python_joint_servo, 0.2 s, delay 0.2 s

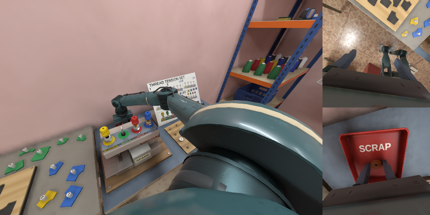R joints 73 35 -91 55 85 -73 41, 577 -303 796, -1 1 -100, -34 -94 -1, 37. L joints -6 114 26 123 120 -92 40, 323 329 1112, 0 0 -100, 0 -100 0, 110. Torso joints 397. Base. Head -51 37. Camera 84 -67 1339, 50 -62 -60, -78 -63 0
right.servo_j([1.271, 0.605, -1.589, 0.954, 1.491, -1.281, 0.712])
right.gripper.move(0.037)
left.servo_j([-0.113, 1.984, 0.447, 2.148, 2.086, -1.597, 0.702])
left.gripper.move(0.110)
torso.move(0.397)
base.move(0.000, 0.000, 0.000)
head.move(-0.890, 0.647)

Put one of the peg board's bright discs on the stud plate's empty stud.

right.servo_j([1.280, 0.613, -1.585, 0.969, 1.491, -1.292, 0.718])
right.gripper.move(0.046)
head.move(-0.888, 0.647)
